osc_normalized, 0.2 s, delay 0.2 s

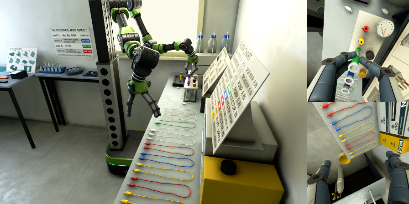R 342 -879 322, 17 -27 -95, 91 -33 26, 126, tips 0 -75 146, 12 74 147, -12 74 147. L 573 -40 204, -10 -2 -99, 99 12 -10, 5, tips 0 10 143, 12 -11 145, -12 -11 145. Base. Camera 499 -1583 757, -13 87 -47, 99 13 -3

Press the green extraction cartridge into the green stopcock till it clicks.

[-0.003, 0.000, 0.001, 0.000, 0.000, 0.000, -1.00, 0.000, 0.000, 0.000, 0.000, 0.000, 0.000, 0.000, 0.000, 0.000, -0.003, 0.001, 0.001, 0.000, 0.000, 0.000, 0.59, 0.000, 0.036, 0.010, 0.000, -0.030, 0.009, 0.000, -0.036, 0.003, 0.000, 0.000, 0.000]
